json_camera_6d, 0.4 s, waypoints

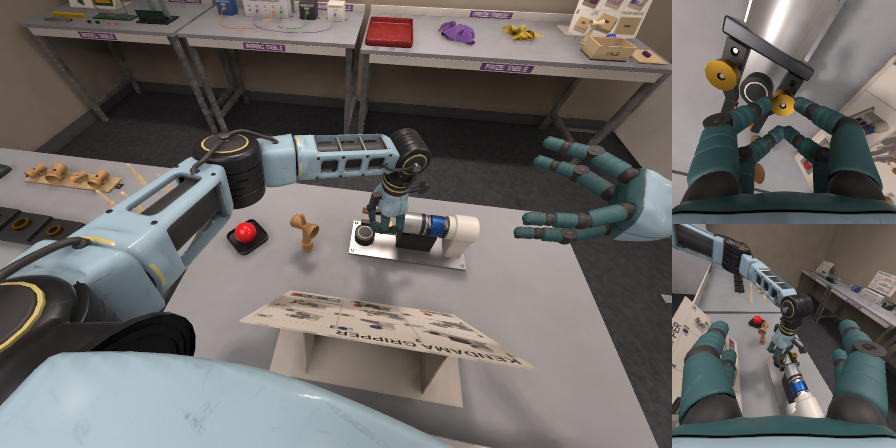R 283 -50 354, -84 -29 46, 47 -82 33, 112, tips 19 -66 131, 19 66 131, -19 66 131, -19 -66 131. L 113 3 645, -8 61 79, 32 77 -56, 18, tips 19 16 130, 19 -18 130, -19 -4 130, -19 5 130. Base. Camera 1481, 0 -59 -81
{"right": {"position": [0.283, -0.050, 0.354], "rotation": [-0.279, -0.494, -0.823, 0.468, -0.819, 0.333], "gripper": 0.112, "thumb": [0.019, -0.066, 0.131], "index": [0.019, 0.066, 0.131], "middle": [-0.019, 0.066, 0.131], "ring": [-0.019, -0.066, 0.131]}, "left": {"position": [0.113, 0.003, 0.645], "rotation": [0.943, -0.210, 0.259, 0.323, 0.767, -0.555], "gripper": 0.018, "thumb": [0.019, 0.016, 0.130], "index": [0.019, -0.018, 0.130], "middle": [-0.019, -0.004, 0.130], "ring": [-0.019, 0.005, 0.130]}, "base": [0.000, 0.000, 0.000]}

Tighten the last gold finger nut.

{"right": {"position": [0.282, -0.050, 0.354], "rotation": [-0.281, -0.494, -0.823, 0.467, -0.819, 0.332], "gripper": 0.112, "thumb": [0.019, -0.066, 0.131], "index": [0.019, 0.066, 0.131], "middle": [-0.019, 0.066, 0.131], "ring": [-0.019, -0.066, 0.131]}, "left": {"position": [0.112, 0.003, 0.646], "rotation": [0.980, -0.103, 0.170, 0.183, 0.798, -0.574], "gripper": 0.003, "thumb": [0.019, -0.014, 0.112], "index": [0.019, 0.026, 0.098], "middle": [-0.019, 0.034, 0.094], "ring": [-0.019, -0.034, 0.094]}, "base": [0.000, 0.000, 0.000]}
